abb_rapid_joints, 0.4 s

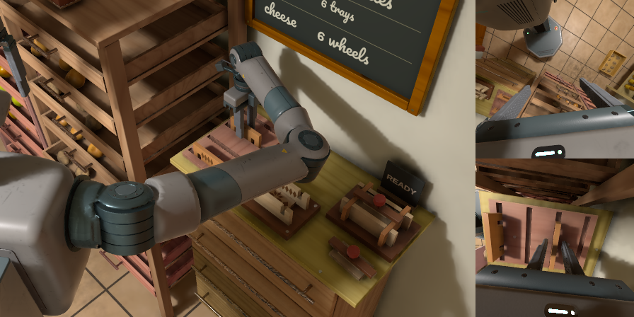R joints 69 50 -65 88 -104 98 -19, 652 -388 42, -1 0 -100, 79 -61 -1, 36. L joints -30 147 76 125 143 -82 81, 342 118 407, 0 0 -100, 0 100 0, 128. Torso joints 777. Base. Camera -457 -509 1128, 67 9 -74, 13 -99 0
T_ROB_R: MoveAbsJ [68.6,49.7,-65.0,87.6,-104.1,97.7,-18.7], vmax, fine, tool0;
T_ROB_R: g_MoveTo 36.4;
T_ROB_L: MoveAbsJ [-29.8,146.6,75.8,124.6,142.7,-82.5,80.8], vmax, fine, tool0;
T_ROB_L: g_MoveTo 128.0;
Set_torso [776.9];
Set_base [0.0,0.0,0.0];

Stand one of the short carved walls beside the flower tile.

T_ROB_R: MoveAbsJ [68.1,50.0,-65.0,87.9,-104.4,96.9,-18.6], vmax, fine, tool0;
T_ROB_R: g_MoveTo 0.4;
Set_base [0.0,-0.1,0.0];
